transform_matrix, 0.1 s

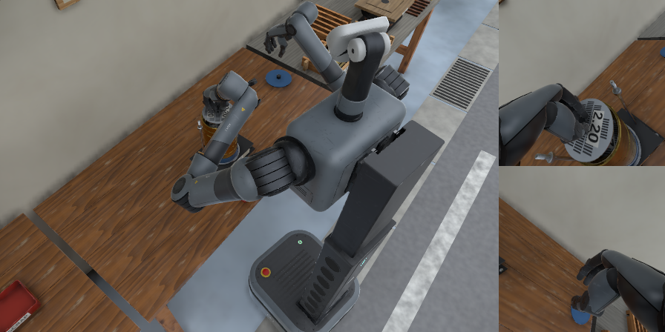R 594 -304 341, 0 -1 -100, 99 17 -1, 31, tips 16 23 123, 26 70 125, 6 71 125, -15 71 121. L 520 42 309, 0 -1 -100, -100 0 0, 8, tips 16 -37 123, 25 -59 125, 6 -63 124, -13 -56 121. Base. Camera -253 583 1274, 43 -38 -82, -66 -75 0
right matrix: -0.171 0.985 -0.003 0.594 0.985 0.171 -0.014 -0.304 -0.013 -0.006 -1.000 0.341; gripper: 0.031; thumb: 0.016 0.023 0.123; index: 0.026 0.070 0.125; middle: 0.006 0.071 0.125; ring: -0.015 0.071 0.121
left matrix: -0.005 -1.000 0.002 0.520 -1.000 0.005 -0.010 0.042 0.010 -0.002 -1.000 0.309; gripper: 0.008; thumb: 0.016 -0.037 0.123; index: 0.025 -0.059 0.125; middle: 0.006 -0.063 0.124; ring: -0.013 -0.056 0.121
base: 0.000 0.000 0.000

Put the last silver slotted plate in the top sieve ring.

right matrix: -0.169 0.986 -0.003 0.594 0.985 0.169 -0.017 -0.304 -0.016 -0.006 -1.000 0.341; thumb: 0.017 0.023 0.123; index: 0.025 0.071 0.125; middle: 0.006 0.071 0.124; ring: -0.014 0.071 0.121
left matrix: -0.003 -1.000 0.002 0.520 -1.000 0.003 -0.011 0.043 0.011 -0.002 -1.000 0.302; gripper: 0.000; thumb: 0.018 -0.053 0.117; index: 0.024 -0.048 0.121; middle: 0.006 -0.056 0.122
